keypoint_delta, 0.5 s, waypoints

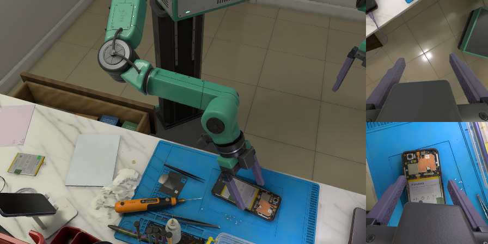R 167 748 393, 38 86 -33, -65 0 -76, 75. L 418 591 572, -10 99 -10, -72 -1 69, 80. Camera 786, 0 77 64, 100 0 0

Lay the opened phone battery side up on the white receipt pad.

R488506494497501534531502511 L500500500501501500502500501
